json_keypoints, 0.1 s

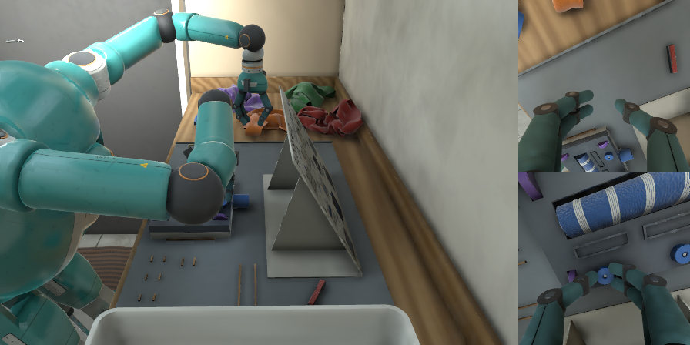R 418 32 62, 1 -1 -100, 25 97 0, 15, tips 0 -17 145, 12 15 146, -12 17 146. L 496 359 134, 0 -1 -100, 89 -45 1, 30, tips 0 24 145, 12 -23 146, -12 -22 146. Base. Camera 490 -807 606, 2 87 -49, 100 -2 0
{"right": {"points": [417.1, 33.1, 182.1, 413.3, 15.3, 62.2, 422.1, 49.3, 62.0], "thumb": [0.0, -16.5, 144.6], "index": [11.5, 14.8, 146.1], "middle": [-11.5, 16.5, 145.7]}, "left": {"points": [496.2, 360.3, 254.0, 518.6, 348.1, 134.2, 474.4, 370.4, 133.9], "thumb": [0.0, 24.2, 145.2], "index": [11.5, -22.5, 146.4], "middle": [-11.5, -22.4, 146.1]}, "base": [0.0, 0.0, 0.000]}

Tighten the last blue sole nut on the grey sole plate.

{"right": {"points": [417.4, 34.1, 182.1, 410.4, 25.9, 62.1, 424.6, 40.6, 62.0], "thumb": [0.0, -5.1, 139.9], "index": [11.5, 6.7, 143.1], "middle": [-11.5, 9.4, 143.1]}, "left": {"points": [496.3, 360.5, 253.8, 518.8, 348.3, 133.9, 474.5, 370.7, 133.6], "thumb": [0.0, 23.5, 145.5], "index": [11.5, -22.6, 146.3], "middle": [-11.5, -21.8, 146.1]}, "base": [-0.1, 0.1, 0.000]}
